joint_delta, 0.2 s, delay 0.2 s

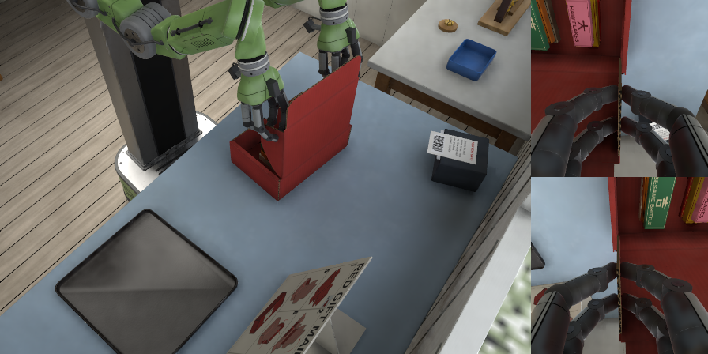R joints -10 6 58 61 125 136 48, 609 -115 210, 32 0 -95, 0 100 0, 0, tips 18 -6 146, 18 6 146, -18 6 146, -18 -6 146. L joints -10 10 49 69 120 142 44, 609 118 211, 31 1 -95, -2 100 0, 0, tips 19 6 146, 18 -6 145, -18 -6 145, -18 6 145. Torso joints 705. Base. Camera 1102 -607 976, -43 42 -80, 69 73 1

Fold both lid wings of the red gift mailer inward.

R461535472486420526660500t500526484i500464475m500464475r500534477 L460531476485417524653500t500475485i500533477m500533477r500467477 B500500500
